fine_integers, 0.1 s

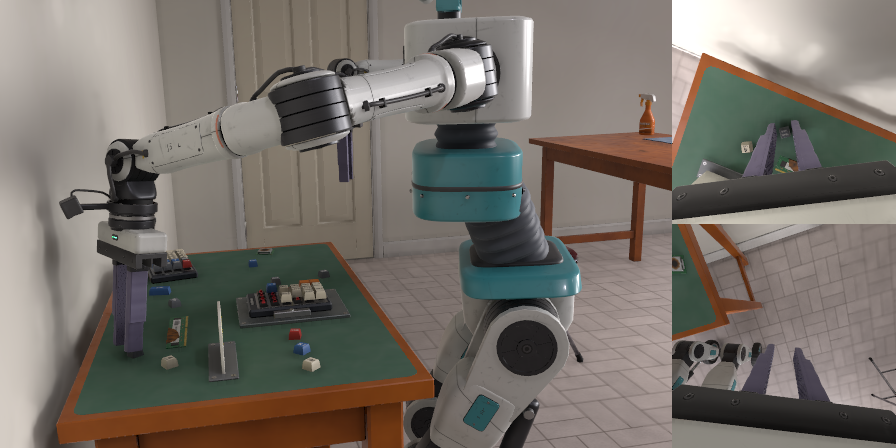R 327 -411 912, 0 0 -100, -9 -100 0, 33. L 531 420 807, 9 11 -99, 77 -63 0, 26. Base. Camera 71 1297 1181, 16 -96 -22, -99 -16 -4
32732,-41081,91198,-31381,1344,60,3300,53069,42014,80705,-27784,-13131,-2001,2601,0,0,0

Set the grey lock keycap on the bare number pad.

32726,-41092,91185,-31381,1345,59,3300,53068,42014,80004,-27785,-13122,-2013,2600,-10,5,3
